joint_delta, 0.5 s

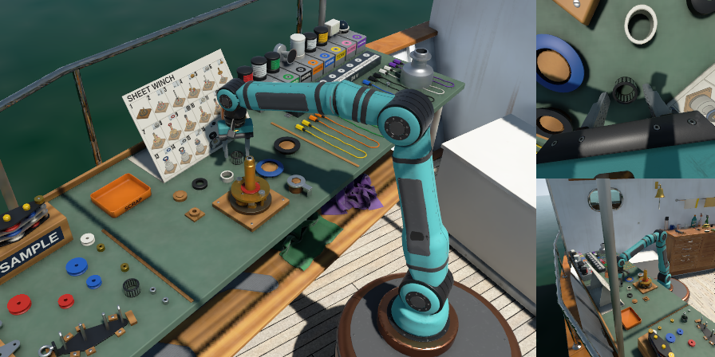R joints -24 11 95 0 74 50, 699 289 35, 0 0 -100, 44 90 0, 59. Base. Camera -597 1037 1168, 64 -43 -64, -56 -83 0

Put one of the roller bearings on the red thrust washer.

R500501502500498500447 B500500500
